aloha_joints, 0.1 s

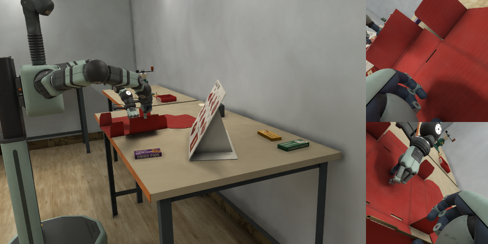R joints 117 61 50 107 22 -22 -99, 495 -193 104, 9 20 -98, 42 88 22, 19, tips 14 18 91, 14 61 91, 5 37 63, -9 34 56. L joints 99 24 51 90 9 -23 -102, 483 -4 4, 1 -17 -99, 1 99 -17, 20, tips 14 -17 91, 14 -61 91, 5 -36 63, -8 -34 56. Torso joints 657. Base. Camera -33 -1718 470, 42 87 -25, 90 -44 -5
[1.723, 0.418, 0.894, 1.565, 0.152, -0.407, -1.776, 0.24, 0.014, -0.017, 0.091, 0.014, -0.061, 0.091, 0.005, -0.036, 0.063, -0.008, -0.034, 0.056, 2.048, 1.073, 0.874, 1.861, 0.386, -0.391, -1.726, 0.23, 0.014, 0.018, 0.091, 0.014, 0.061, 0.091, 0.005, 0.037, 0.063, -0.009, 0.034, 0.056, 0.657, 0.000, 0.000, 0.000]

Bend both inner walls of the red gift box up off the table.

[1.705, 0.416, 0.892, 1.552, 0.143, -0.411, -1.782, 0.26, 0.014, -0.016, 0.092, 0.014, -0.061, 0.091, 0.005, -0.036, 0.063, -0.008, -0.034, 0.056, 2.059, 1.001, 0.893, 1.884, 0.401, -0.340, -1.651, 0.21, 0.014, 0.019, 0.091, 0.014, 0.062, 0.091, 0.004, 0.037, 0.062, -0.009, 0.034, 0.055, 0.657, 0.000, 0.000, 0.000]
